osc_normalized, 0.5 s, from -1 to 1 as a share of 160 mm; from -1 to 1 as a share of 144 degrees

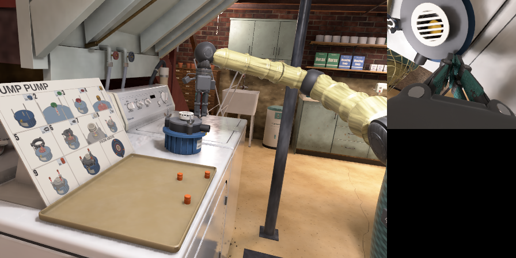R 606 -608 150, 1 0 -100, 15 -99 0, 3. Camera 539 472 342, 8 -97 -24, -99 -10 7

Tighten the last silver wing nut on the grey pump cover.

[-0.001, 0.005, -0.004, 0.002, 0.003, -0.389, 1.00]
